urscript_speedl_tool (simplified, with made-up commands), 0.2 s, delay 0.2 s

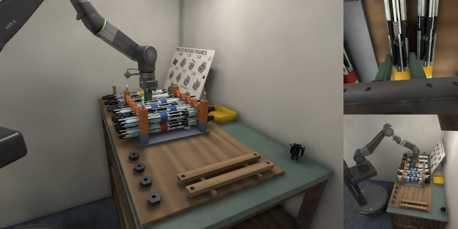R -109 294 867, 0 100 0, -41 0 91, 31. Base. Camera 343, 0 37 93, 100 -1 0

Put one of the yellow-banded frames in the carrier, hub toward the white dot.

speedl(in_tool([0.000, -0.002, -0.245, -0.02, 0.01, 0.02]), a=5)
rq_move(254)
set_base([0.000, 0.000, 0.00])
